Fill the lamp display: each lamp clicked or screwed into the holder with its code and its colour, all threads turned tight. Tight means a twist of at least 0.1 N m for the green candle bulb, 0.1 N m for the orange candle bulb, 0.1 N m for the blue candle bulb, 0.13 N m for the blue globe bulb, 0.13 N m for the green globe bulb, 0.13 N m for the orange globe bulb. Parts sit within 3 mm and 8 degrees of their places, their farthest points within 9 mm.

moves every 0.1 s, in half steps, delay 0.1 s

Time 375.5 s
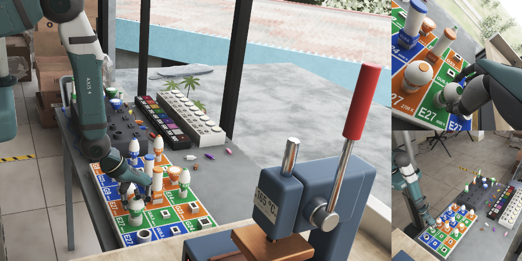C525 R475672485500600500596500529026t510517624i519572625m506544569e433533469

Rt511517497i497485497
Rt505498500i497503500
Rt504496500i498506500
R499498498t503496500
Rt494497500i506502500
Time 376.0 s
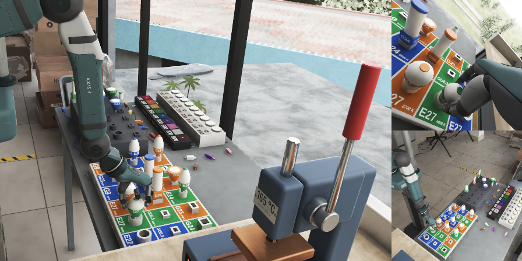C525 R475672485500600500596500529033t516514624i514577625m506544569e433533469

Rt485501500i515498500
Rt480506500i519494500
Rt484509500i515492500
Rt494511500i506490499
Rt505515500i497487498
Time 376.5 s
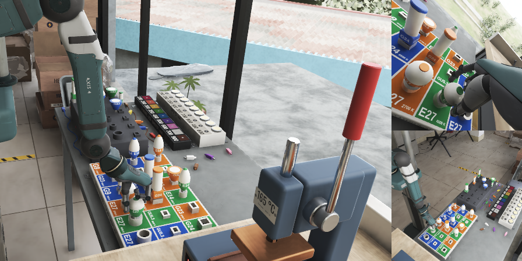C525 R475672485500600500596500529022t494520624i535569625m506544569e433533469

Rt510517499i492484497
Rt513511500i492488497
R500500500
Rt514510499i492489496
Rt515511499i491489496
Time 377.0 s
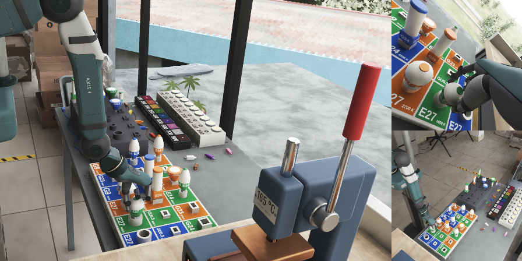C525 R475672485500600500596500529018t497523624i531566625m506544569e433533469

Rt517511498i490490496
Rt518512498i490489497
Rt519513498i491488497
Rt519514498i492488497
Rt520515498
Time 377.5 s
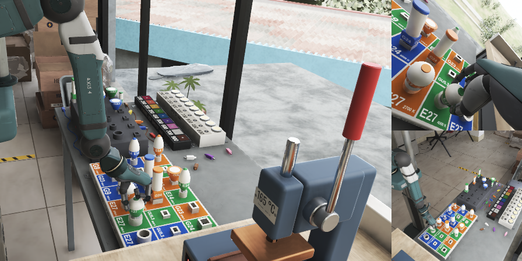C525 R475672486500600500595500530024t500518623i520570625m506544569e433533470

Rt516514499i496489498
Rt516506500i496497499
Rt517497501i495506500
Rt517495501i496508500
Rt508496501
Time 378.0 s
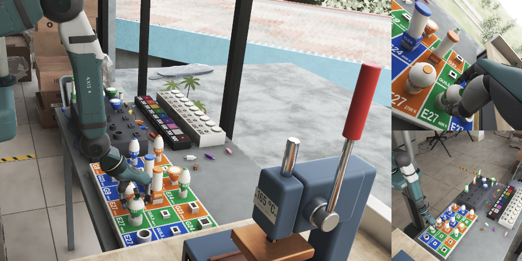C525 R475672486500600500596500530031t514515624i514576625m506544569e433533469

hold
R502500495500502500500t499499500i501501500
Rt498500500
Rt500501500m500500501
Rt500501500i501502500m500499504
Rm500499505
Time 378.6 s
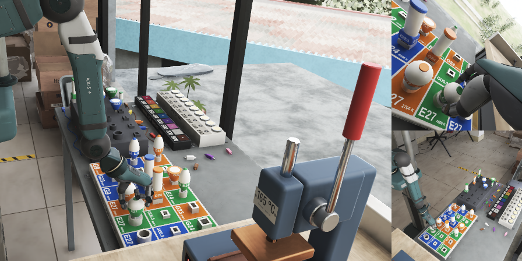C525 R475672485500600500596500528034t515512624i515578625m506544570e433533469

R498496501t500498500i500504500
R498478501
R500454500
R498424501
R493404504500498500500
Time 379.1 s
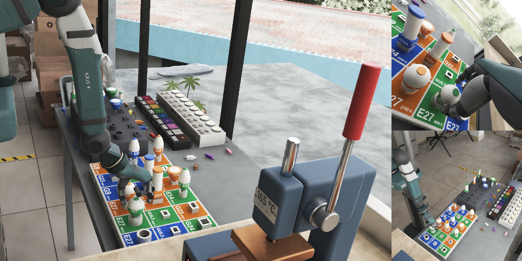C525 R475665485500600500596500528037t515511624i515583625m506543574e429524468

R484406513500496500500
R476418523500494500500
R467434535500490500500
R457448547499486503500
R444466556499484503500
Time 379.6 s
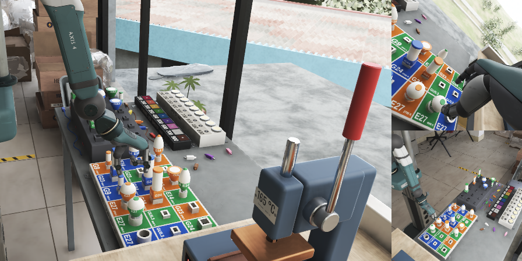C525 R469643491501600500594499534037t515511624i515583625m506543574e415506468

R438480562500482500500
R446490555500482500500
R460498543500486500500
R478500526
hold
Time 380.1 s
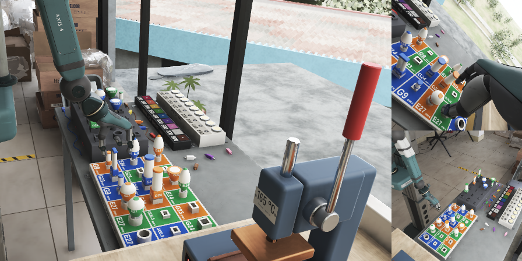C525 R456640504500600500588500548037t515511624i515583625m506543574e409503474

R497500504
hold
hold
hold
B499500500
B495500500
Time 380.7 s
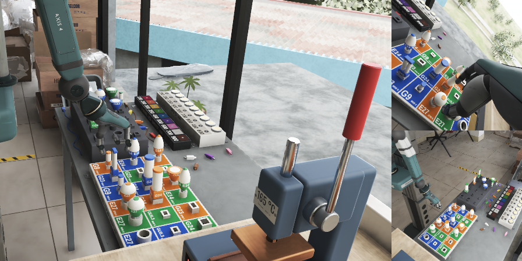C525 R456640504500600500588500548037t515511624i515583625m506543574e409503475

B489500500
B482500500
B476500500
B470500500
B464500500
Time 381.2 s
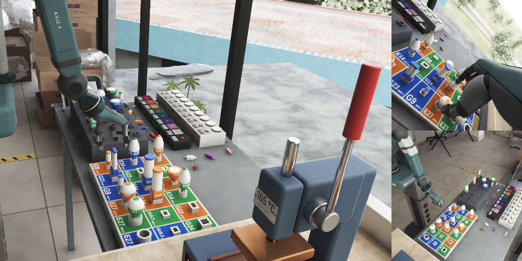C525 R452640512500600500588500548037t515511624i515583625m506543574e404503484

B458500500
B453500500
B449500499
B444500499
B440500500
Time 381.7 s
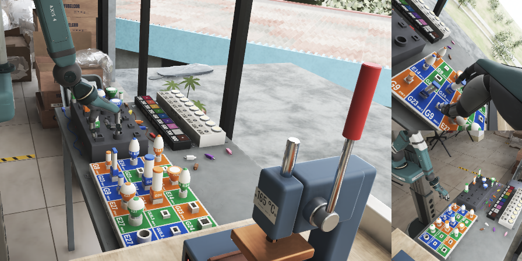C525 R443640532500600500588500548037t515511624i515583625m506543574e396503502

B436500500
B434500500
B431500500
B429500500
B427500499
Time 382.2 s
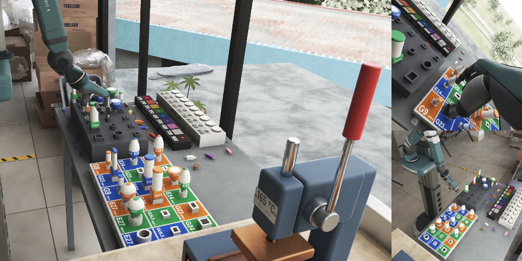C525 R427640567500600500588500548037t515511624i515583625m506543574e378503540

B426500499
B426500500
B426500500
B427500500
B429500500
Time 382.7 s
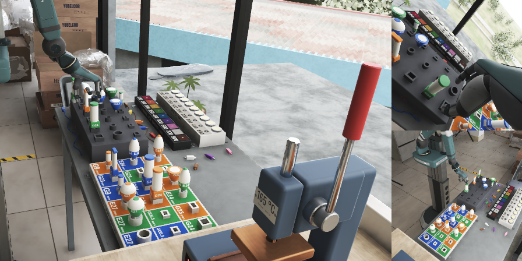C525 R410640603500600500588500547037t515511624i515583625m506543574e361503577

B430500500
B432500499
B436500499
B439500500
B443500500
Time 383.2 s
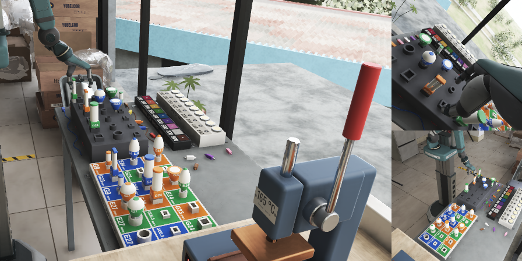C525 R395640636500600500588500547037t515511624i515583625m506543574e346503609

B447500500
B451500500
B456500500
B462500500
B468500500
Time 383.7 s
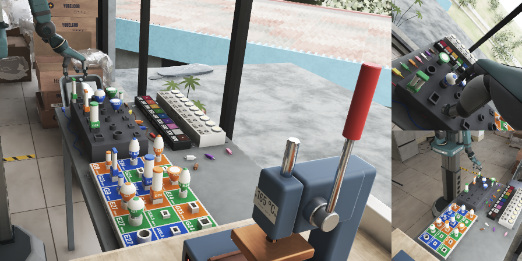C525 R384640661500600500588500547037t515511624i515583625m506543574e335503632

B474500500
B480500500
B486500500
B492500500
hold
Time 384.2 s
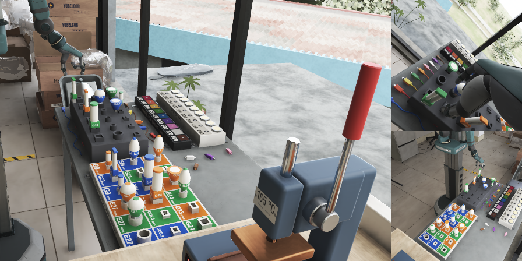C525 R379640671500600500588500547037t515511624i515583625m506543574e331503641

hold
hold
hold
hold
R497504506500498500500t500512500i500489500
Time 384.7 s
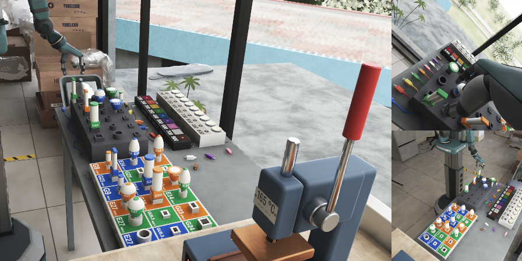C525 R379640671500600500588500547037t515511624i515583625m506543574e331503641

R494510510500496500500t500513500i500488500
R494522510t500512500i500488500
R495534507500498500500t501500500i500498500
R496538505t501504499i501494499m500500499
R498538501t500503500i500496500m500501500
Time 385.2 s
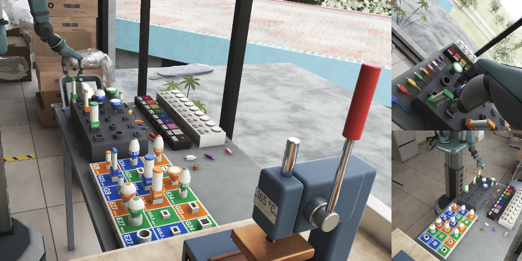C525 R378645673500600500587500549020t516522624i515571625m506543574e335508645

R500532500i500497500
R500526500t499499500i499501500m500500501
R498518501t500505499i501494499m500500499
R497514499t500499500i500501500m500499500
Rt500504499i500496499m500500499
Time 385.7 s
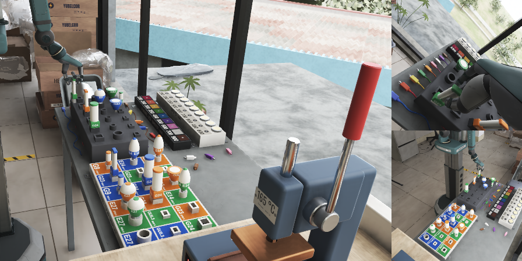C525 R377652673500600500587500549013t515527624i516565625m506544574e339514647

Rt499498501i499502501m500500501
Rt500504500i500496500m500501500
Rt501509498i501491498m500500497
Rt500504500i500495500m500500501
Rt500502501i500498501
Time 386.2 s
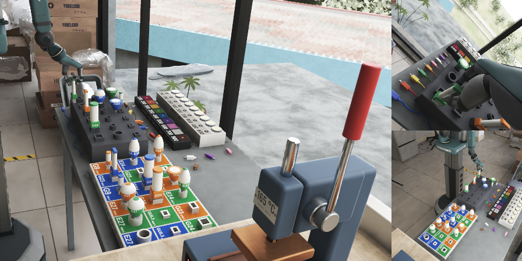C525 R377653673500600500587500549003t516533623i516559624m506543572e339514647

Ri500500501
R500500500t499503500i500496500
Rt499505500i500495500
Rt500505500
Rt501500500i500499500
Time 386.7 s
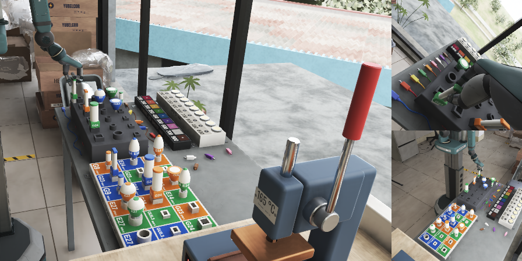C525 R377653673500600500587500549000t515535625i516557626m506543574e339514647

Rt501505498i501494497
Rt501511496i502488495m500500497
Rt502515495i503485494
R500498500t501512496i502488496m500500497
R500488500t500506498i501494498m500500497
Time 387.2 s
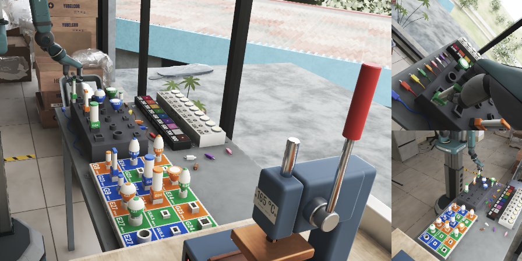C525 R377653673500600500587500549000t516537624i517555625m506544571e339514647

R500472500t500504499i501495499m500500497
R500450500i501495498m500500497
R504434500m500500497
R516428500500502500500t500506498m500500497
R530430500500504500500
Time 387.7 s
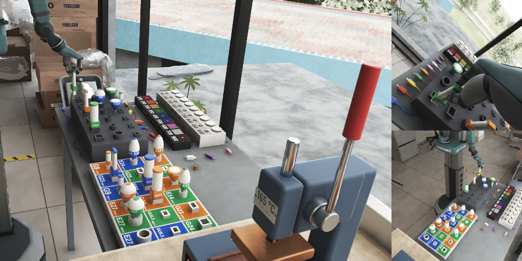C525 R379639673500600500587500549000t515536624i517555625m506544566e331503642

R547440501500504500500m500501498
R561454503498506501500
R576472501498508501500
R590486500500508500500
R594494500500508500500
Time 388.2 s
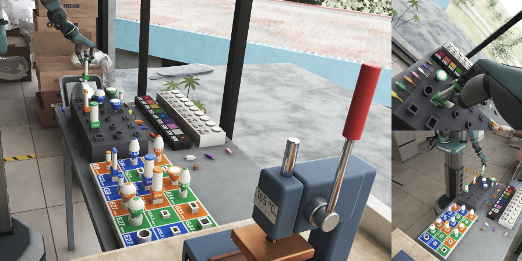C525 R397629674500600500590500544000t515536624i517555625m506545564e331501638

R591498499500508500500m500500499
R571500499502506499500t501507498i501492498
R546500500501504497500t500509497i501491497
R524498498t500507498i501492498m500500499
Rt500505498i501495498
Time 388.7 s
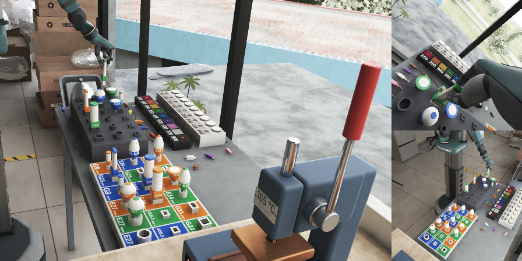C525 R413629674500600500592500539000t515536624i516555625m506545563e337507638

hold
Rm500500501
hold
B504500500
B511500500
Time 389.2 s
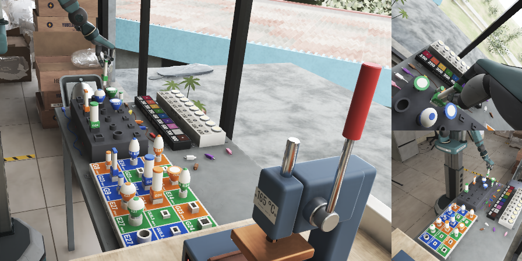C525 R413628674500600500592500539000t515536623i517555625m507545564e337507637

B519500500
B527500501
B534500501
B541500501
B547500501
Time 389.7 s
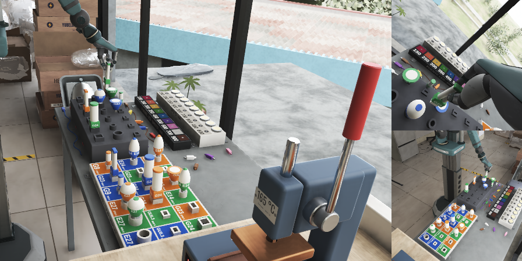C525 R420628660500600500592500539000t515536623i517555625m507545564e344507623

B554500502
B559500502
B563500502
B566500502
B569500502
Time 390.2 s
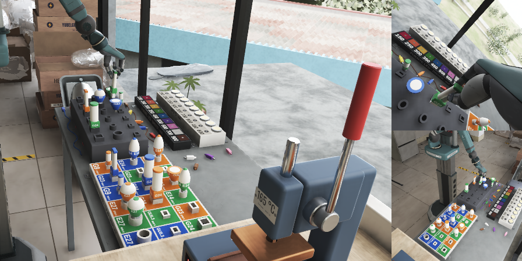C525 R433628632500600500592500540000t515536623i517555625m507545564e357507595

B571500502
B572500502
B572500502
B571500502
B569500502
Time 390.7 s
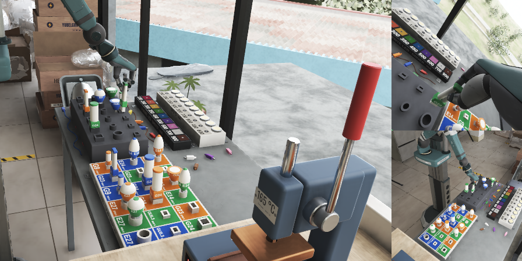C525 R449628597500600500591500541000t515536623i517555625m507545564e374507560

B567500502
B564500502
B559500502
B554500501
B548500501
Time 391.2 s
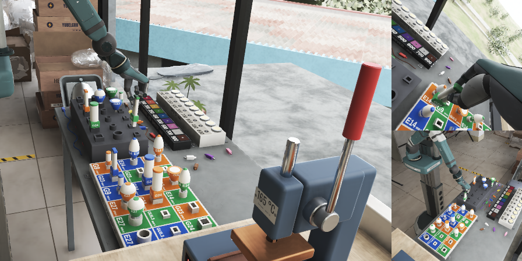C525 R464628568500600500591500541000t515536623i517555625m507545564e388507531

B542500501
B535500501
B529500501
B521500501
B513500500
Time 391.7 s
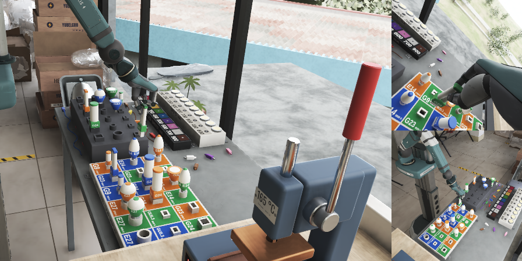C525 R471628552500600500591500542000t515536623i517555625m507545564e396507515

hold
hold
hold
hold
hold
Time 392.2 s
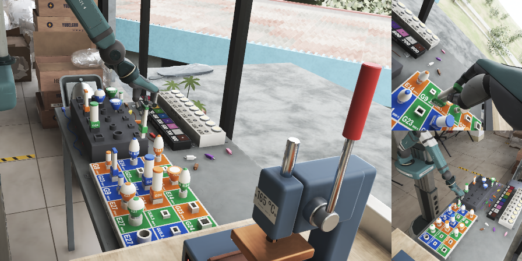C525 R472628552500600500591500542000t515536623i517555625m507545564e397507514

hold
hold
R498500501
hold
hold
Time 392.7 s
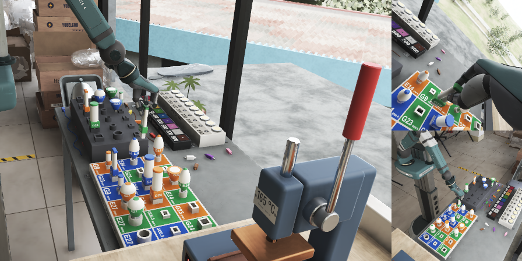C525 R472629552500600500591500541000t515536623i517555625m507545564e397507513

R498518497
R495540496501500497500t501505499
R496564493502500495500
R495582491503502494500
R493586492503502494500
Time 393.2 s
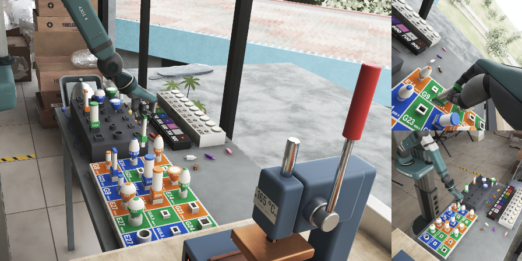C525 R471641550503600501591497541000t516536624i517555625m507545564e403514516

R495578496502500495500
R499566498
R499552498
R500536500
R500524500
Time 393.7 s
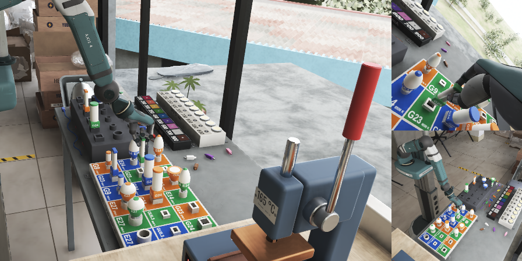C525 R471658550505600502591495541000t516536624i517555625m507545564e409527518

hold
hold
R497500499
hold
hold
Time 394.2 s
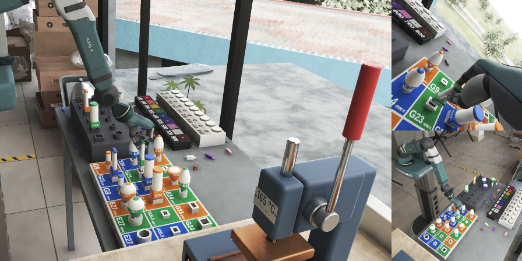C525 R471659550505600502591494541000t516536624i517555625m507545564e410528519

R499500498
R498502497
R497504499
R498508501
R500510500
R500510500
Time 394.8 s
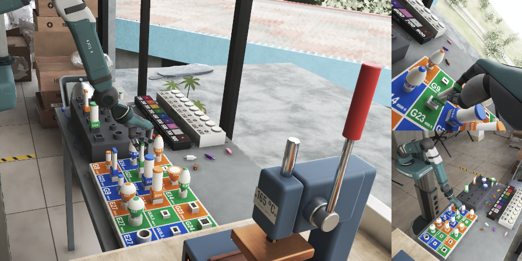C525 R470661549505600502591494541000t516536624i517555625m507545564e410529519

R500508500
R500508500
R499508498
R499510498
R500510500
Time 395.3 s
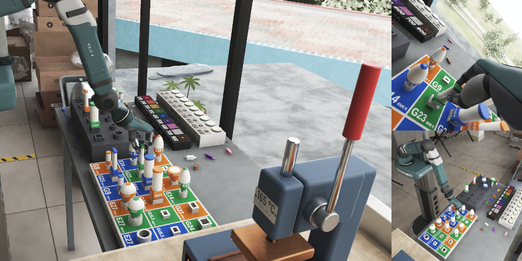C525 R470664549505600502591494541000t516536624i517555625m507545564e411531519

R500510500
R500508500
R498508501
R497508499t501507498i501494498
R500500500t501509497i501492497m500500499
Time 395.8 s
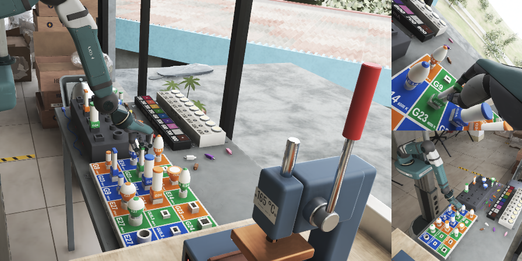C525 R470665550506600502591494541000t516536624i517555625m507545564e412533520

Ri501491497
hold
R499500498
hold
hold
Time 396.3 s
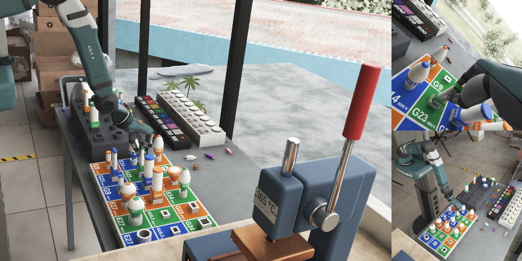C525 R470665549505600502591494541000t516537623i516555625m507545563e412532519

R497506499
R497510499t501510497i502489496
R499512498t501513496i503487495
R499516498t501516494i503484493
Rt501518493i503482492
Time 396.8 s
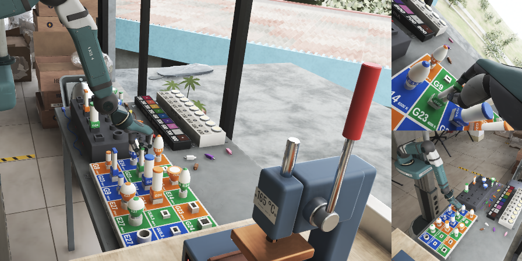C525 R470665550506600502591494541000t517537623i517554625m507545563e412533520

Rt501520492i503480491
Rt501520492
Ri504480491
hold
R499504498
R499496498
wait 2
